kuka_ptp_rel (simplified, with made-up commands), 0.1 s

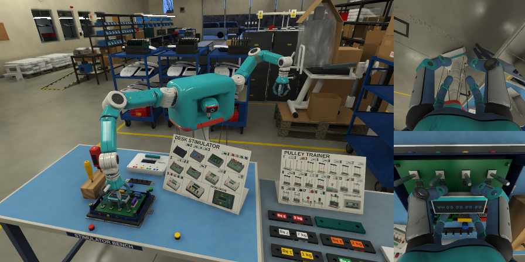R joints 73 96 -120 76 -58 49 -21, 319 -682 59, -1 0 -100, -100 -1 1, 60, tips 0 -37 122, 36 0 122, 0 37 122, -37 0 122. L joints 63 134 -59 124 -59 85 36, 232 512 328, 1 -1 -100, 90 44 1, 42, tips 0 28 123, 28 0 123, 0 -28 123, -28 0 123. Torso joints 557. Base. Camera 1183 -758 800, -76 46 -45, 53 85 -2

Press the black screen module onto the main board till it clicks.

R: PTP_REL {A1 0.25, A2 0.26, A3 0.00, A4 0.33, A5 -0.29, A6 0.12, A7 0.24}
R: GRIP(73.6)
R: SET_middle({middle_x 0.0, middle_y 1.6, middle_z 0.5})
R: SET_ring({ring_x -1.5, ring_y 0.0, ring_z 0.5})
L: PTP_REL {A1 -0.14, A2 -6.10, A3 4.31, A4 0.52, A5 -0.86, A6 2.31, A7 3.65}
L: GRIP(42.4)
